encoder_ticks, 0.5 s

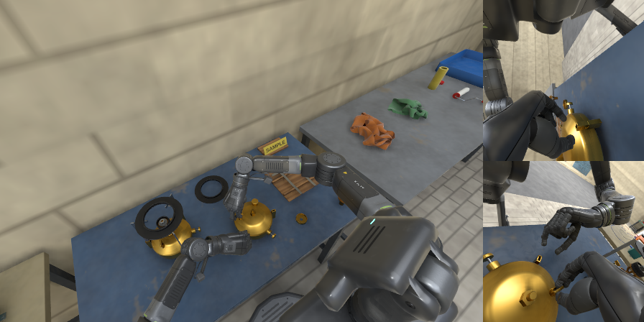R joints 78 19 -83 71 114 -77 -74, 457 -2 111, -1 0 -100, -52 85 0, 7, tips 12 35 124, 23 52 124, 6 62 127, -9 40 59, -21 40 54. L joints 47 48 -63 113 106 -53 -112, 364 42 97, 42 -57 -71, 76 65 -6, 15, tips 15 -26 125, 15 -68 125, 7 -43 74, -10 -40 66, -22 -39 60. Torso joints 360. Base. Camera 38 205 939, 59 -33 -74, -54 -84 -5
2936,2259,1102,2853,3340,1168,1204,7,12,35,124,23,52,124,6,62,127,-9,40,59,-21,40,54,2580,2594,1337,3331,3258,1446,778,15,15,-26,125,15,-68,125,7,-43,74,-10,-40,66,-22,-39,60,360,0,0,2048

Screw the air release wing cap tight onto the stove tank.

2960,2170,1094,2723,3368,999,963,22,14,29,124,23,65,125,6,66,125,-9,40,63,-22,39,58,2580,2595,1337,3331,3258,1446,778,15,15,-26,125,15,-67,125,7,-43,74,-10,-40,65,-21,-39,60,360,0,0,2048
